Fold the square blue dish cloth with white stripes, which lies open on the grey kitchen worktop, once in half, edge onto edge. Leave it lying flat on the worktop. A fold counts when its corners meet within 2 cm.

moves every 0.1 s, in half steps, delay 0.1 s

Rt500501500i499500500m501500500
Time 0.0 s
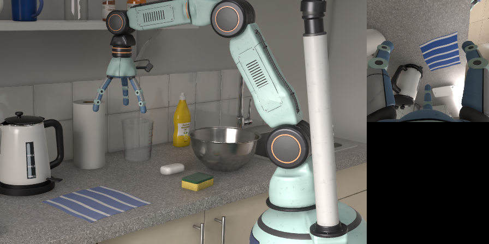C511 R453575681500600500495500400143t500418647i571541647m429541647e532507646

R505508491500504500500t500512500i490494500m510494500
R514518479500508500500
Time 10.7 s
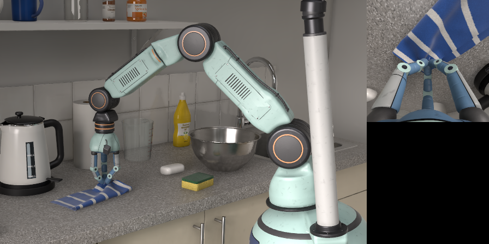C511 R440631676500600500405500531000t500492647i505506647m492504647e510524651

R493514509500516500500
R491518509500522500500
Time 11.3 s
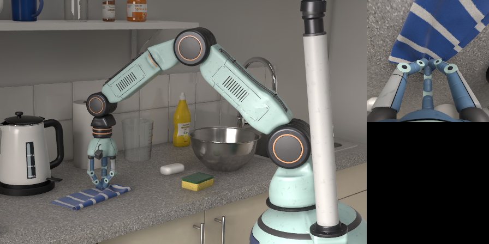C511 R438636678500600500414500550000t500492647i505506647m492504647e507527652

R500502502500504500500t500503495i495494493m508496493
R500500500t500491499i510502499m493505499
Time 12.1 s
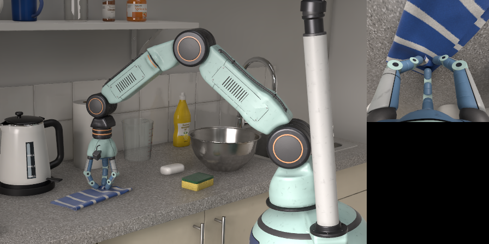C511 R438636678500600500416500554025t500480647i517510646m483510646e507528653

R497468494500526500500t500501500
R494466482500532500500
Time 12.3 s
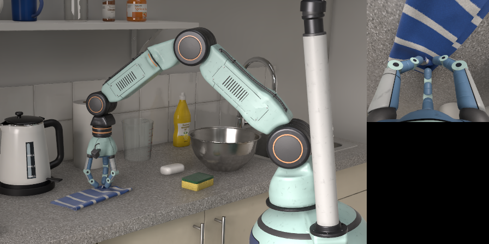C511 R438634678500600500419500559023t500480647i517510646m483510646e507527653

R491474473500534500500
R491486467500534500500
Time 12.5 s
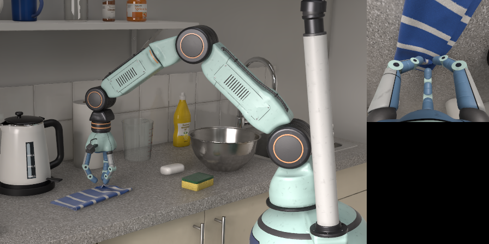C511 R438630675500600500427500569023t500481647i517510646m483510646e508526651

R489494465500534500500
R491500465500534500500
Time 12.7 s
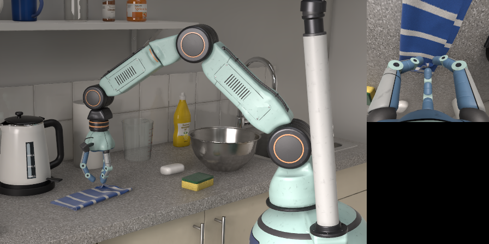C511 R436629672500600500437500578023t500481647i517510646m483510646e508525650

R491502467500532500500
R491504471500530500500
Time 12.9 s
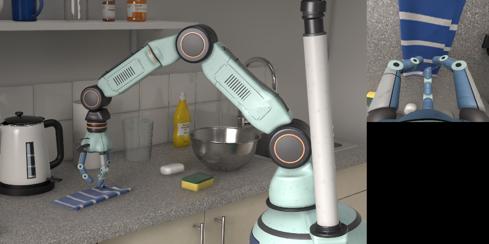C511 R435629668500600500447500585023t500481647i517510646m483510646e508525648

R492506477500528500500
R497504486500516500500
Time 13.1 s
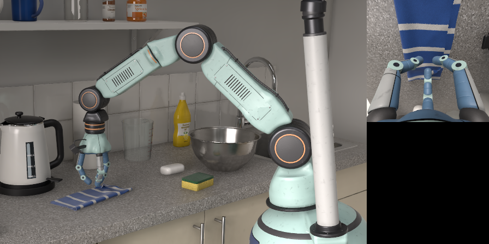C511 R434630665500600500457500590023t500481647i517510646m483510646e508525647

hold
R500500500
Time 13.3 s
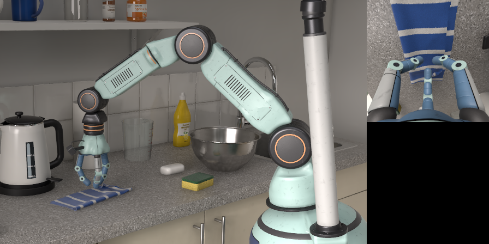C511 R434630664500600500461500592023t500481647i517510646m483510646e507525646

hold
R502502504500500502500
R512512519505494508500
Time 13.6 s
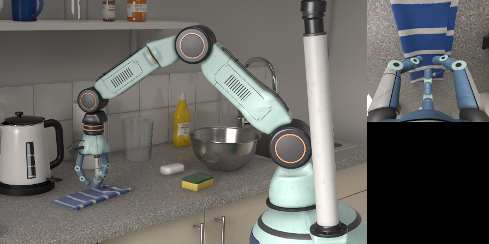C511 R434630664500600500461500592023t500481647i517510646m483510646e507525646

R519524532511486511500
R514524523513490515500
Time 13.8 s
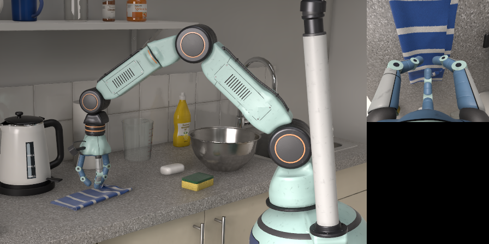C511 R435631666498600501460498591023t500481647i517510646m483510646e508524646

R507522507511496515500
R502518500509498509500
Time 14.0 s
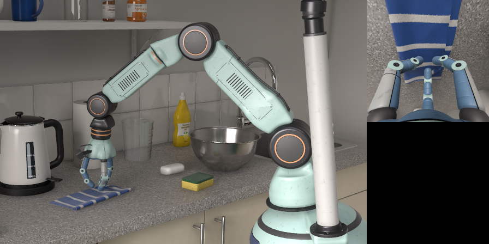C511 R437634669492600506456491589023t500481647i517510646m483510646e510523646

R500514500504500502500t500494500i506503500m494503500
R497508508498500496500t500493500
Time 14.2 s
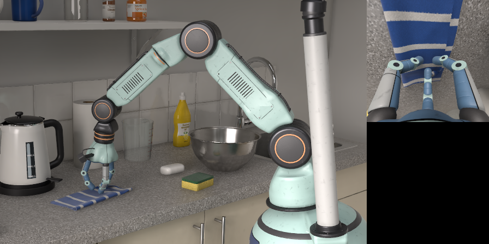C511 R437636669488599509456486589023t500481647i517510646m483510646e511522646

R491504515493500493500
R490502519493500493500t500486500i509505500m491505500
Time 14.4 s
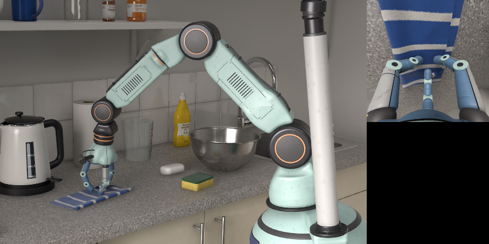C511 R436637669489599509456487589030t500478646i520512646m480512646e510523646

R490502519495500494500t500489500i505503500m495503500
R492502519498500496500t500480500i512507501m488507501
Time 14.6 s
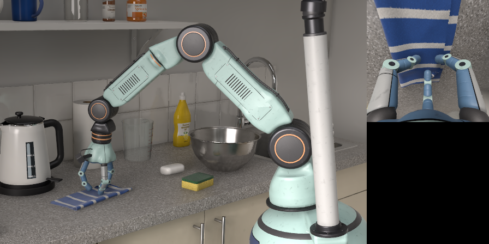C511 R435637671492599506455491589039t500473646i523514646m477513646e508525648

R492502519498500496500t500487500i506503500m494504500
R490502519498500496500t500479499i513508500m486508500
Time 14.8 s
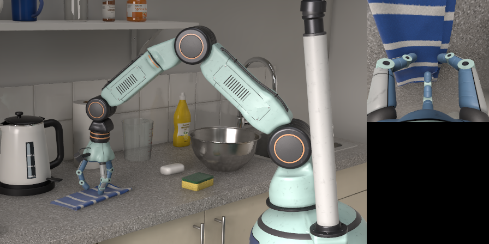C511 R435637673494600505455492589052t500463646i528516647m472516646e507526649

R490502519498500498500t500487500i507504500m493504500
R492502519t500480498i514508500m486508500
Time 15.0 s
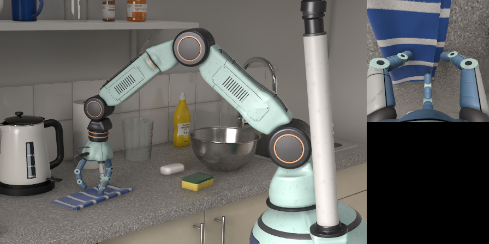C511 R434637675495600504455494589068t500453646i534520647m466519647e506528650

R492502519500500498500t500488499i508504500m491505500
R492502519t500481498i514508500m482511500
